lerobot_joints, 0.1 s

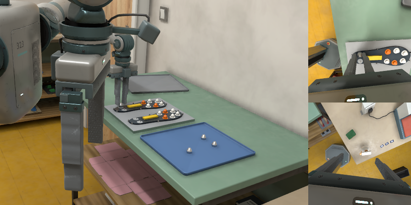R joints 4 125 3 122 -56 78 -152, 393 -455 321, 0 0 -100, 0 -100 0, 128. L joints 46 100 -67 133 -99 70 -13, 321 503 45, -1 -1 -100, 76 65 -1, 23. Torso joints 721. Base. Camera 503 -921 595, -2 93 -36, 100 5 7
{"right_j1.pos": 3.8, "right_j2.pos": 124.9, "right_j3.pos": 3.0, "right_j4.pos": 122.4, "right_j5.pos": -56.3, "right_j6.pos": 77.6, "right_j7.pos": -151.6, "right_grip.pos": 100, "left_j1.pos": 45.7, "left_j2.pos": 99.6, "left_j3.pos": -67.3, "left_j4.pos": 133.0, "left_j5.pos": -99.3, "left_j6.pos": 69.9, "left_j7.pos": -13.0, "left_grip.pos": 18, "t1.pos": 721.4, "forward.pos": 0.0, "left.pos": 0.0, "turn_left.pos": 0.0}

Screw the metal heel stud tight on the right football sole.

{"right_j1.pos": 3.8, "right_j2.pos": 124.9, "right_j3.pos": 3.0, "right_j4.pos": 122.4, "right_j5.pos": -56.3, "right_j6.pos": 77.6, "right_j7.pos": -151.6, "right_grip.pos": 100, "left_j1.pos": 46.7, "left_j2.pos": 99.8, "left_j3.pos": -68.4, "left_j4.pos": 133.1, "left_j5.pos": -99.4, "left_j6.pos": 69.6, "left_j7.pos": 23.2, "left_grip.pos": 18, "t1.pos": 721.3, "forward.pos": -0.1, "left.pos": 0.1, "turn_left.pos": 0.0}
